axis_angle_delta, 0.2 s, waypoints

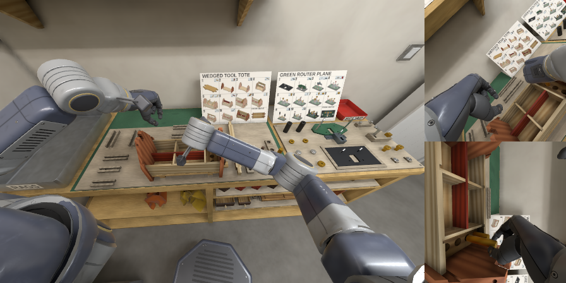R 508 84 187, 43 -46 -78, 66 75 -7, 6, tips 15 31 124, 16 59 126, 7 45 63, -10 43 56, -22 42 51. L 448 250 312, 17 -2 -98, -98 13 -18, 5, tips 15 -32 124, 16 -62 126, 6 -43 74, -10 -41 66, -21 -39 60. Base. Head 9 49. Camera 111 14 620, 65 10 -75, 15 -99 0

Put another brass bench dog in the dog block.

right position: 0.1 -0.1 -0.1; rotation: 0.10 -1.00 0.00 0.9; gripper: 0.0; thumb: 0.1 1.4 -0.4; index: 0.2 -1.4 -0.5; middle: 0.0 0.0 0.0; ring: 0.0 0.0 0.0; little: 0.0 0.0 0.0
left position: 0.0 0.0 0.0; gripper: 0.6; thumb: -0.1 0.0 0.0; index: 0.0 0.1 0.0; middle: 0.0 0.0 0.0; ring: 0.0 0.0 -0.1; little: 0.0 0.0 0.0
base: 0.0 0.0 0.0
